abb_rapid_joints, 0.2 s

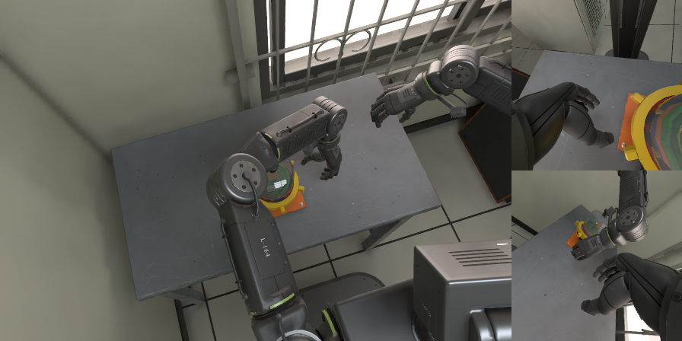R joints 87 58 -77 104 112 -70 -37, 486 -179 195, 0 0 -100, 17 98 0, 44, tips 12 11 105, 18 68 106, 3 68 105, -10 68 102, -23 70 92. L joints 102 8 -117 81 122 -74 -65, 465 14 78, 14 48 -87, 62 64 45, 54, tips 13 -6 104, 18 -73 106, 3 -73 105, -11 -74 102, -23 -74 92. Torso joints 664. Base. Camera 128 219 1044, 37 -5 -93, -29 -96 -6
T_ROB_R: MoveAbsJ [87.2,58.5,-77.5,103.5,112.5,-69.8,-37.1], vmax, fine, tool0;
T_ROB_R: g_MoveTo 44.3;
T_ROB_R: Set_thumb [12.5,10.9,104.7];
T_ROB_R: Set_index [17.7,68.1,105.7];
T_ROB_R: Set_middle [3.2,67.6,105.2];
T_ROB_R: Set_ring [-10.3,68.2,102.2];
T_ROB_R: Set_little [-22.9,70.1,92.1];
T_ROB_L: MoveAbsJ [102.4,7.6,-117.2,80.5,122.1,-74.2,-65.2], vmax, fine, tool0;
T_ROB_L: g_MoveTo 54.1;
T_ROB_L: Set_thumb [13.1,-6.4,104.4];
T_ROB_L: Set_index [17.5,-72.9,105.6];
T_ROB_L: Set_middle [3.4,-73.3,105.4];
T_ROB_L: Set_ring [-10.6,-73.9,102.1];
T_ROB_L: Set_little [-22.6,-73.9,92.0];
Set_torso [664.3];
Set_base [0.0,0.0,0.0];

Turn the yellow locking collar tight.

T_ROB_R: MoveAbsJ [87.1,58.5,-77.5,103.7,112.5,-69.7,-37.0], vmax, fine, tool0;
T_ROB_R: g_MoveTo 44.5;
T_ROB_R: Set_thumb [12.7,10.7,104.7];
T_ROB_R: Set_index [17.6,68.7,105.7];
T_ROB_R: Set_middle [3.2,67.4,105.2];
T_ROB_R: Set_ring [-10.2,68.6,102.2];
T_ROB_R: Set_little [-22.8,69.3,92.1];
T_ROB_L: MoveAbsJ [98.9,10.5,-118.4,61.7,128.8,-74.0,-54.4], vmax, fine, tool0;
T_ROB_L: g_MoveTo 54.4;
T_ROB_L: Set_thumb [13.1,-6.5,104.7];
T_ROB_L: Set_index [17.5,-73.6,105.5];
T_ROB_L: Set_middle [3.4,-72.7,105.4];
T_ROB_L: Set_ring [-10.6,-73.7,102.1];
T_ROB_L: Set_little [-22.9,-75.7,91.2];
